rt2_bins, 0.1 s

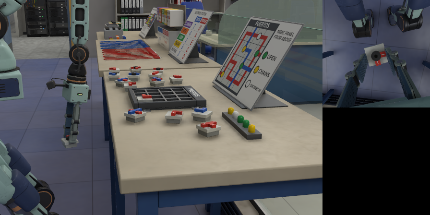R 244 -59 747, -17 -1 -98, -10 100 0, 46. Base. Camera -15 -1394 1217, 40 88 -27, 91 -41 0

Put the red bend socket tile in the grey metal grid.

0 131 126 145 128 128 128 190 128 128 128
